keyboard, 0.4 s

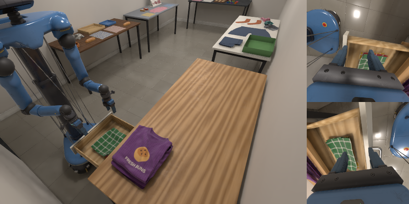R -579 981 719, 31 93 -20, -78 37 50, 62. L -397 961 935, 6 100 -3, 84 -7 -54, 62. Base. Camera 1798, -3 68 73, 100 4 0

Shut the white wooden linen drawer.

R> a13 w29 k2 l3 x16
